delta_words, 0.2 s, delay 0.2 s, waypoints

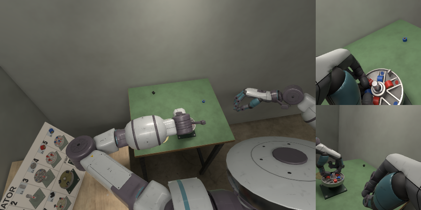R 433 844 583, -49 86 -15, -70 -28 66, 0, tips 20 51 153, 30 65 154, 5 64 154. L 137 958 545, 14 99 2, 20 -1 -98, 5, tips 24 -38 134, 27 -73 135, 9 -55 83. Base. Camera 1029, 0 81 58, 100 0 0

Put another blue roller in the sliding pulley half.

R left 1 down 1 near 1t501503499i500497499m500498499 L up 2 tipaway 0 close 1t500499500i500499500m500500500 B500500500
